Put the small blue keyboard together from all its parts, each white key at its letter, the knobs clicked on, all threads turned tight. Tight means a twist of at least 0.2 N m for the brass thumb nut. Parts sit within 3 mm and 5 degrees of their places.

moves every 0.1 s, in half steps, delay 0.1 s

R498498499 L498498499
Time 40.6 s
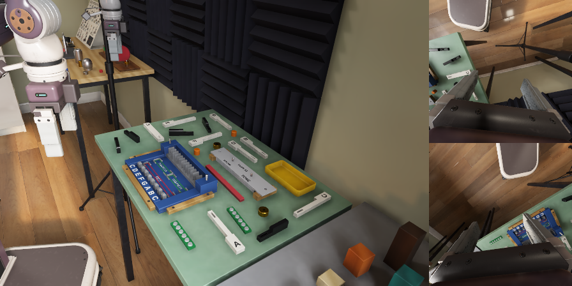C530 R427582384499600500486500599094e414455384 L414580540500600500486500599094e391459520

B502497502
B506490509
B511480518
B517470527
B522461535
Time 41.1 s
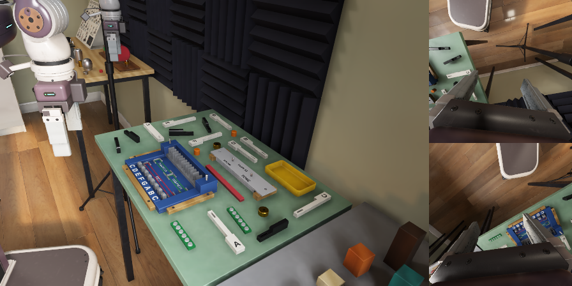C530 R432581383500600499483500598094e419455382 L413580538500600500482500598094e392459518

R503502493 B527453542
B530448546
B533444550
B534443552
B534443552
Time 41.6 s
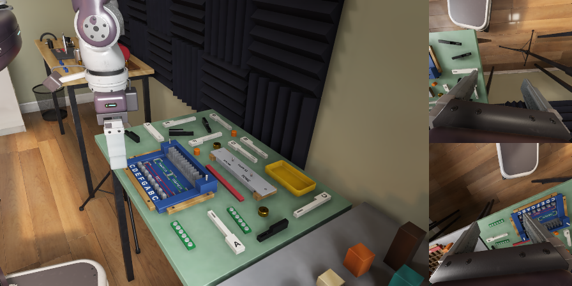C530 R460582374500600500467500594094e444455373 L415580525500600500467500594094e397459503

B533445550
B530448547
B527453542
B523460536
B518469528
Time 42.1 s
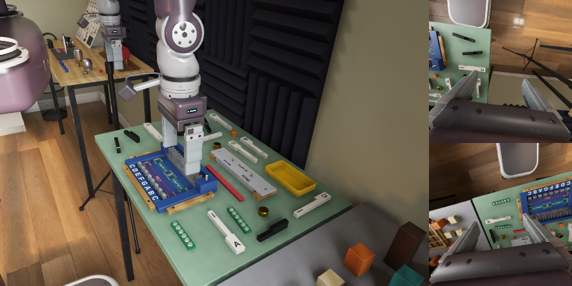C530 R489582372499600500451500587094e475455368 L419580512500600500451500587094e405459487

B512478520
B506488511
B506497503
B515501499
B528501499
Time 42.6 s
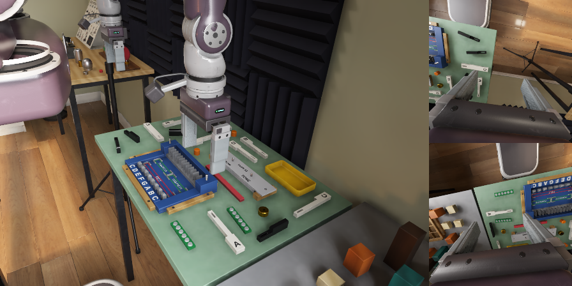C530 R498581373500600500447500584094e486455368 L421579509500600500446500584094e408459483

B535500500
B532499500
B519499500
hold
hold
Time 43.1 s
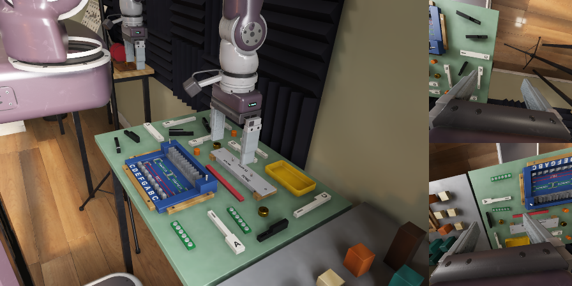C530 R512583382499600499447500585094e498455376 L436581519499600500446500584094e421459490

hold
hold
hold
hold
hold
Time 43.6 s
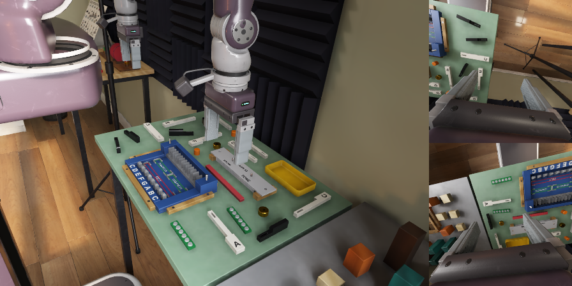C530 R510582381499600500447500585094e498455376 L433580517500600500446500584094e420459490

hold
hold
hold
hold
hold
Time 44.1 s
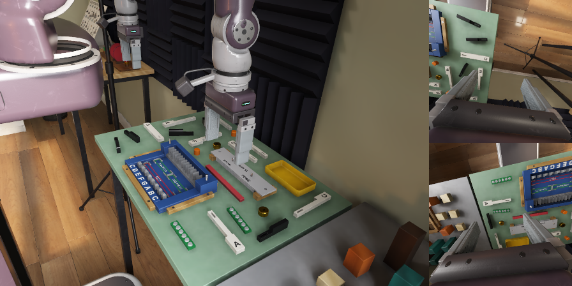C530 R509582380500600500447500585094e498455376 L432580517500600500446500584094e420459490

Re495500498 Le498502495
R499496497e489502495 L499496497e495504491
Re485502495 Le496504489
Re485504495 Le496506489
Re483506494 Le495508487
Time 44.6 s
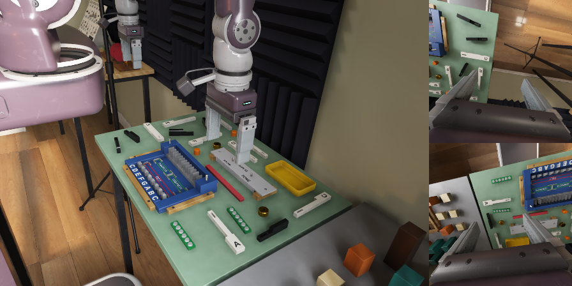C530 R510581380500600500447500585094e496456375 L433580517500600500446500584094e420460489

Re479506493 Le493510486
R498498499e479506493 Le492510483
Re479506493 L498496499e492510483
Re477508492 Le493510486
Re479510493 Le495510487
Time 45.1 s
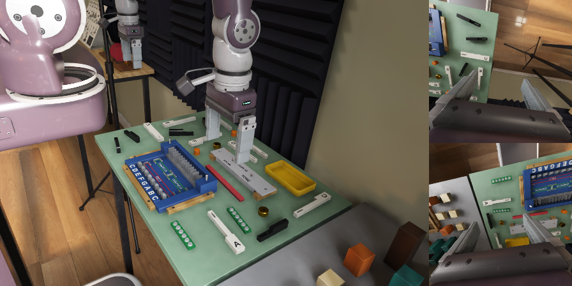C530 R510581381500600500447500585094e491457373 L433579517500600500446500584094e418462484

Re481508494 Le495512487
Re481508494 Le495512487
Re481510494 Le495512487
Re481510494 Le495512487
Re483510494 Le494512489
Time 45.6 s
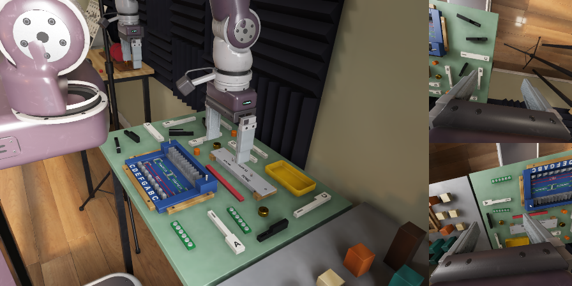C530 R510581381500600500447500585094e485459371 L433579517500600500446500584094e416465481

Re483510494 Le496510489
Re483510494 Le496510489
Re485510495 Le496512489
Re485510495 Le496512489
Re485510495 Le496512489
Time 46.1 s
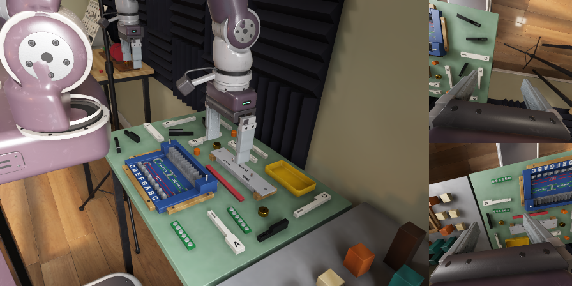C530 R510581381500600500447500585094e480462369 L433579517500600500446500584094e415468477

R496498498e485510495 Le496510489
Re485510495 Le495510491
Re486510496 Le497510492
Re489510495 Le497510492
Re489510495 Le497510492
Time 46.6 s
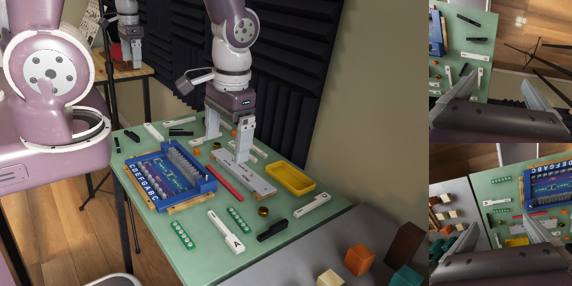C530 R510581381500600500447500585094e476464368 L433579517500600500446500584094e413471475

Re489510495 L499500497e497510492
Re489510495 Le497510492
R499500497e489510495 Le497510492
Re488510497 Le497510492
Re488510497 Le497510492
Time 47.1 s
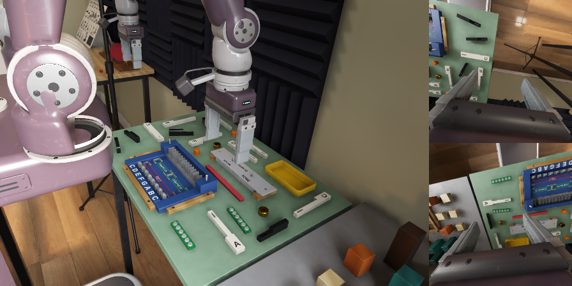C530 R510582381500600500447500585094e473467366 L433580517500600500446500584094e412473473

Re488510497 Le497510492
Re488510497 Le497510492
Re488510497 Le497510492
Re488510497 Le496510494
Re488510497 Le496510494
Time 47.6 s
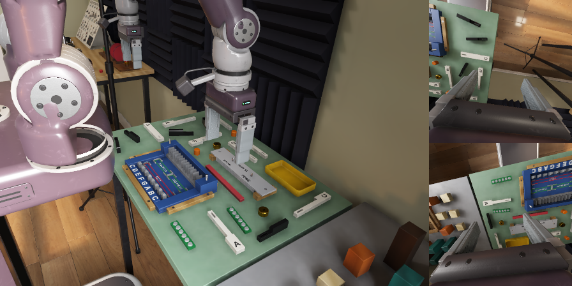C530 R510582381500600500447500585094e470469365 L433580517500600500446500584094e411476470

Re490510498 L498500499e496510494
Re490510498 Le498510495
Re490510498 Le498510495
Re490510498 Le497510492
R496500498e490512498 Le497510492
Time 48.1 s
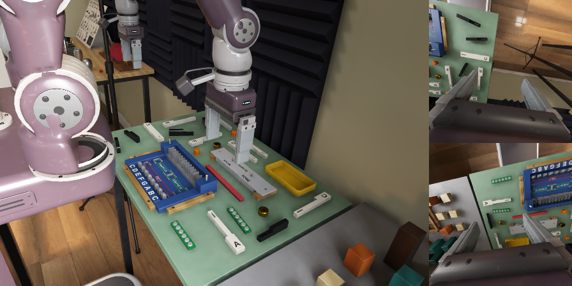C530 R510582381500600500447500585094e467472364 L433580517500600500446500584094e411478469

Re490512498 Le497510492
Re495508498 Le498506495
hold
hold
hold
R501504498500494500500
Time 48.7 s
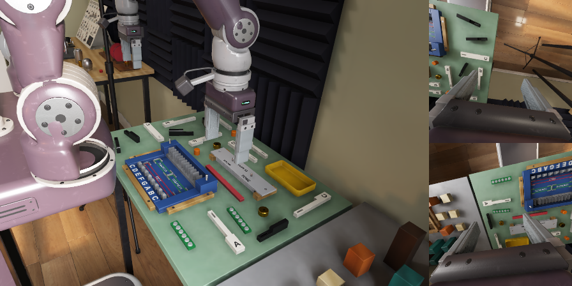C530 R510582381500600500447500585094e465474363 L433580517500600500446500584094e410480467

R503512499500486500500
R510530502500466500500
R515550507500442500460
R520566509500424500460
R524576511501414498460
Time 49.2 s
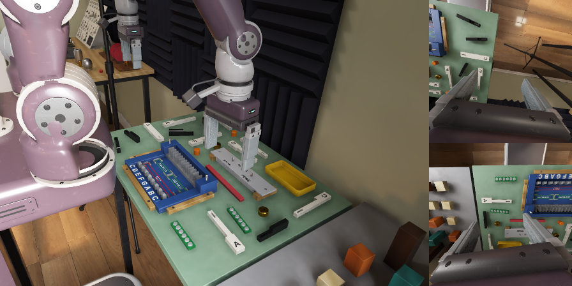C530 R512588381499600499427500568082e471477366 L433580517500600500446500584094e410480467

R524580511501410498477
R522578510501410498500
R522578510501410498500
R522576510501414498500
R516572507501430498500
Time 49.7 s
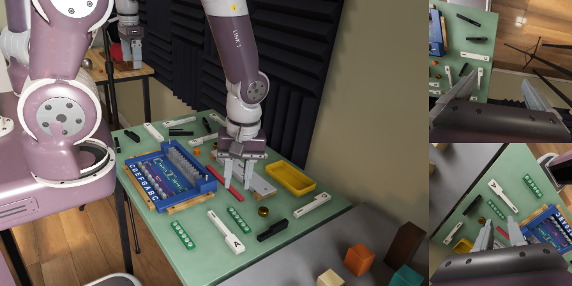C530 R518609385499600499400499493032e489490373 L433580517500600500446500584094e410480467

R514564504501448498500
R508550501501472498500
R503532499501490498500
R498516499
R498506499
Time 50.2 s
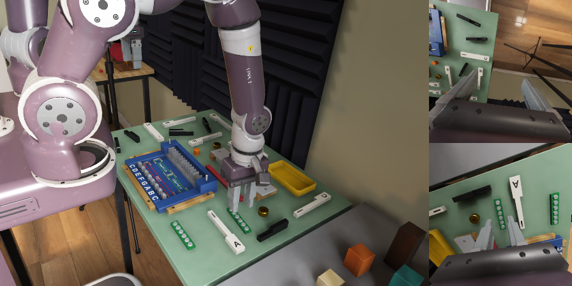C530 R521625386499600499411499455032e498501377 L433580517500600500446500584094e410480467

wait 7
R499498497
hold
hold
R498498499
hold
Le498508495
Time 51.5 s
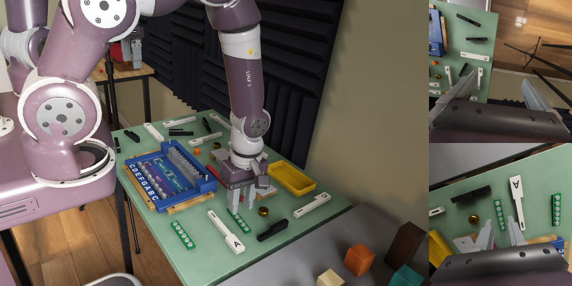C530 R521625386500600500411500455032e499502377 L433580517500600500446500584094e410480467

R498504499
R499510497 L499498497
R501522498
R500534500500498500500
R500538500
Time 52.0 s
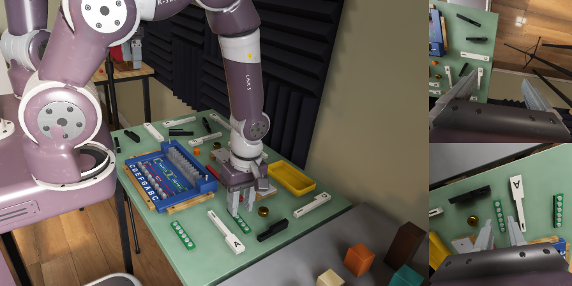C530 R521628386500600500411500455032e499504377 L433580517500600500446500584094e410481467

R498534499
R498520499
R498508499
R499502497
hold
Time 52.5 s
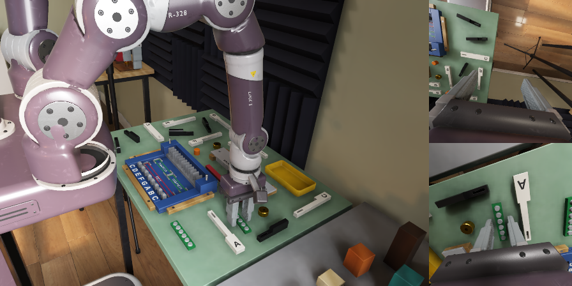C530 R521635386500600500411500454032e503511379 L433580517500600500446500584094e410481467

hold
hold
R498498499500500500481
hold
hold
hold
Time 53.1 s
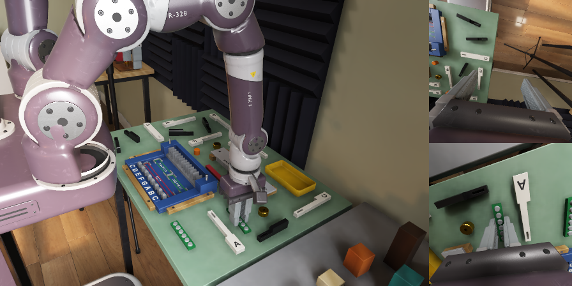C530 R521635386500600499411500454017e503511379 L433580517500600500446500584094e410481467

R500496500
R500492500500500500494
R498476499
R499452497
R493436501
R484432511
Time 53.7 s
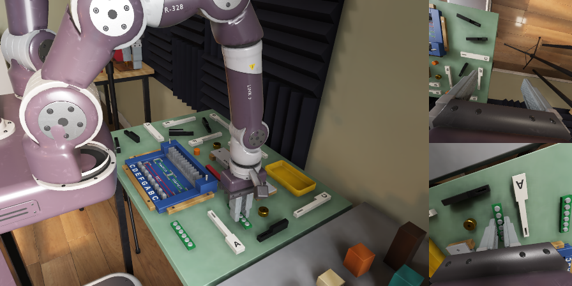C530 R521630386500600499411500454017e500506378 L433580517500600500446500584094e410481467

R464444528500498500500
R434464549500496500500
R413484568500494500500
R400494578501492503500
R396500581501492503500
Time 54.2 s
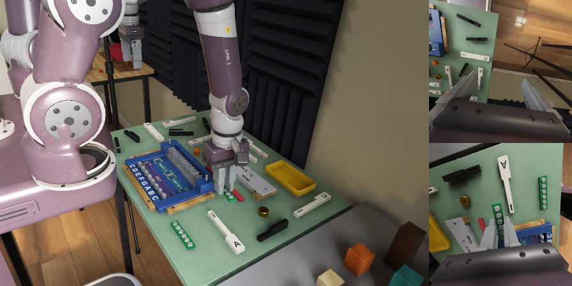C530 R509618396501600499412501452017e487495383 L433580517500600500446500584094e410481467

R396500581502492501500
R402506572503492503500
R417516559503494503500
R442532542
R469546521501498503500
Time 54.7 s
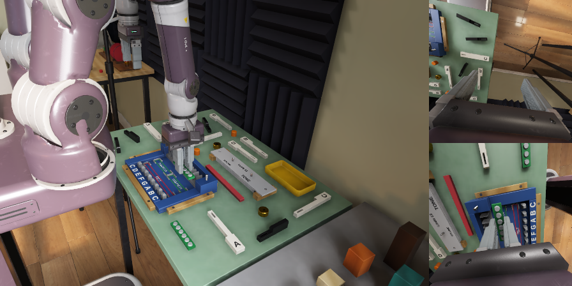C530 R484620415501600499416500446017e472496397 L433580517500600500446500584094e410481467

R488548508
R497538501
R499524497
hold
hold
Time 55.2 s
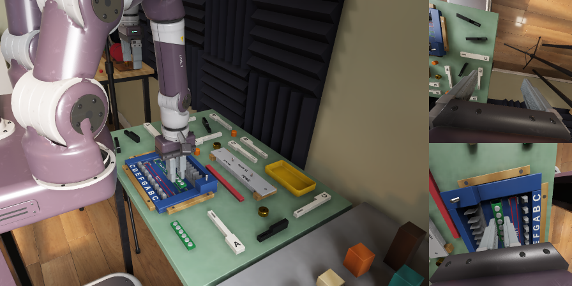C530 R480630418500600499416499446017e473504405 L433580517500600500446500584094e410481467

hold
hold
hold
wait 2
R501502498
R503504497
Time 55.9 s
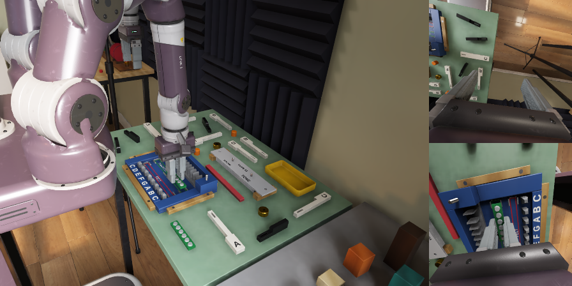C530 R480630418500600499416499446017e473504405 L433580517500600500446500584094e410481467

R503510497
R504516495
R503514497
R501508498
R499504497501500498500
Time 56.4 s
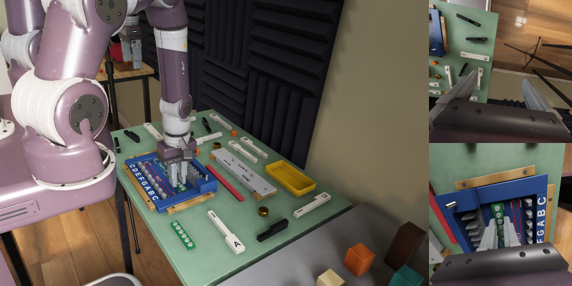C530 R481634418500600499416499446017e474507406 L433580517500600500446500584094e410481467

hold
hold
hold
R499502497502500501510
R499502497502500501505
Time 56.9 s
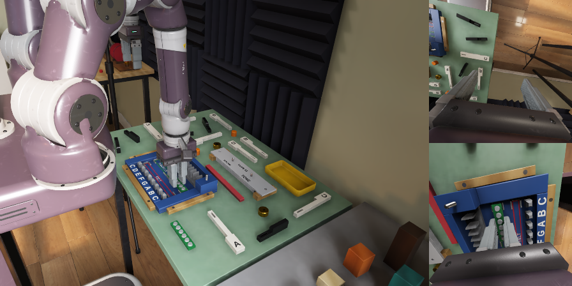C530 R481634418500600499416500446020e474508406 L433580517500600500446500584094e410481467

R499500497
hold
R499494497 L501498494500502500500
R499490497 L505500489500504500500
R500476500 L520508474500512500500
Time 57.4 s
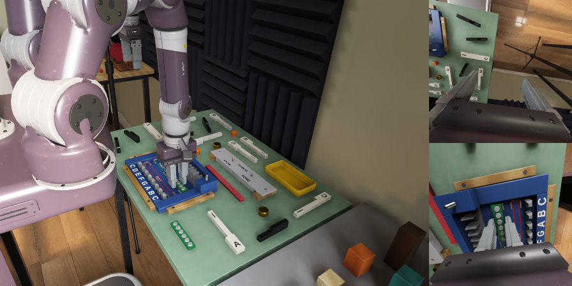C530 R481633418500600500416500446022e474507406 L433580517500600500447500585094e410481466

R500454500 L541518448500524500500
R500440489 L559528426500534500460
R502440475 L570532411501540498460
R508454449 L578536403501546498460
R514474414 L582538401500548500465
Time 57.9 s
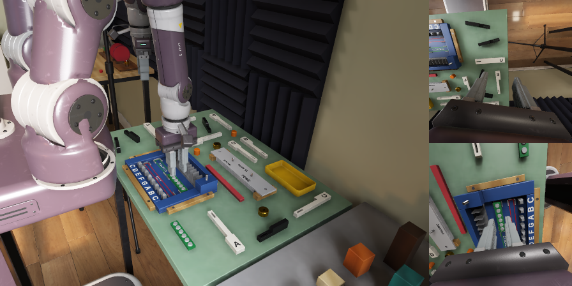C530 R482621415500600500416501446022e471497399 L447587501500600501472499596053e415481462

R519490388498500499510 L582538401498546499500
R521498374 L579536402499546497500
R521502369 L579538402499548497500
R521502376 L579538402498546499500
R517508398 L581538402496546498500
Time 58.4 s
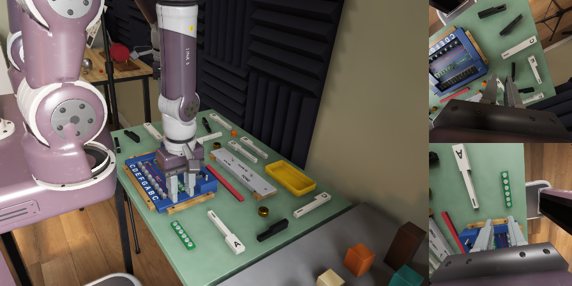C530 R486619385500600501416501446032e479492382 L469597475499600501515499599019e429486455

R510520432 L581538402497546497500
R506524463 L580538404499548497500
R503520484 L580538404499548497500
R500512496 L580538404496546498500
L580538404496546498500
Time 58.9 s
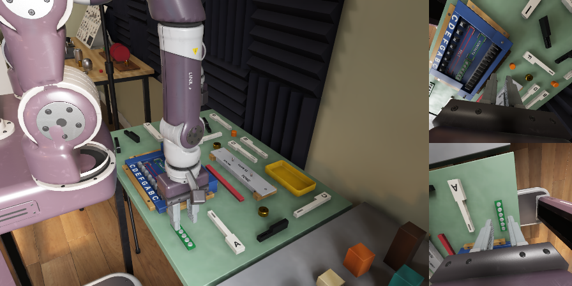C530 R489625372500600500416500446032e480498369 L491608450499600501555500583019e446496444

L579538406499546497500
L577538407499544497500
R498500499 L565542419499538497500
L545544443499528497500
L527538468497518497500
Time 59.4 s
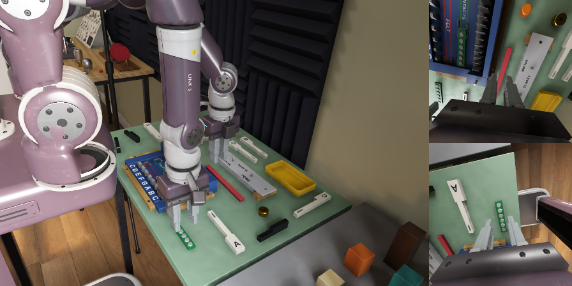C530 R489625372500600500416500446032e479498369 L510619427499600501582500557019e460511431

L512530488
L503518497
L498508499
L498500499500500500500
hold
